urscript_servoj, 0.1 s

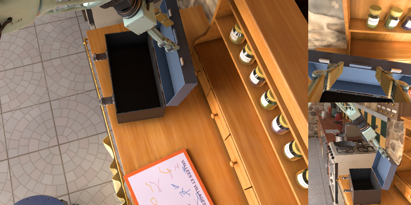R joints 55 38 90 130 -33 81, 487 -883 347, -8 -60 -80, -99 13 0, 100. Torso joints 234. Camera -147 -578 1358, 35 -15 -92, -30 -95 4
servoj([0.9528, 0.6705, 1.5712, 2.2731, -0.5698, 1.4159])
rq_move(110)
set_torso([0.234])

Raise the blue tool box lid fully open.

servoj([0.9499, 0.6630, 1.5766, 2.2738, -0.5727, 1.4165])
